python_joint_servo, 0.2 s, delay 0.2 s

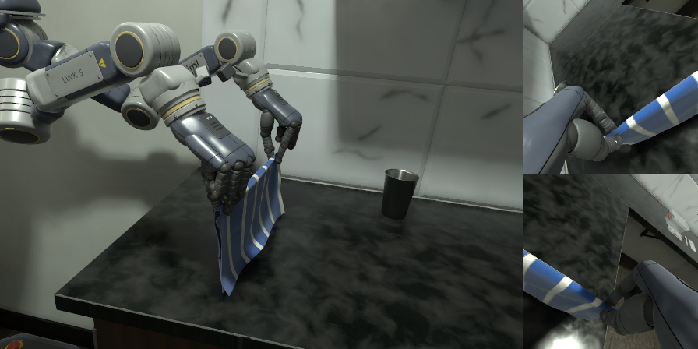R joints -43 74 55 65 -57 -75 -1, 662 -64 982, 0 1 -100, 99 -15 0, 0, tips 15 37 125, 17 50 125, 6 45 63, -10 43 56, -22 42 51. L joints 17 68 -32 59 31 -82 5, 696 193 982, 0 0 -100, -99 15 0, 0, tips 15 -36 125, 17 -50 125, 6 -45 63, -10 -43 56, -22 -42 51. Torso joints 542. Camera 795 -523 1219, -17 92 -36, 98 21 7
right.servo_j([-0.758, 1.285, 0.952, 1.132, -0.989, -1.314, -0.017])
right.gripper.move(0.000)
right.move_thumb(0.015, 0.037, 0.125)
right.move_index(0.017, 0.050, 0.125)
right.move_middle(0.006, 0.045, 0.063)
right.move_ring(-0.010, 0.043, 0.056)
right.move_little(-0.022, 0.042, 0.051)
left.servo_j([0.295, 1.186, -0.565, 1.031, 0.535, -1.425, 0.091])
left.gripper.move(0.000)
left.move_thumb(0.015, -0.036, 0.125)
left.move_index(0.017, -0.050, 0.125)
left.move_middle(0.006, -0.045, 0.063)
left.move_ring(-0.010, -0.043, 0.056)
left.move_little(-0.022, -0.042, 0.051)
torso.move(0.542)

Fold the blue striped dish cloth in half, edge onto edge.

right.servo_j([-0.958, 1.124, 1.013, 1.421, -0.950, -1.344, -0.054])
right.move_thumb(0.017, 0.049, 0.121)
right.move_index(0.018, 0.040, 0.121)
left.servo_j([0.432, 0.970, -0.626, 1.367, 0.511, -1.504, 0.140])
left.move_thumb(0.016, -0.050, 0.121)
left.move_index(0.019, -0.037, 0.120)
left.move_little(-0.021, -0.041, 0.051)
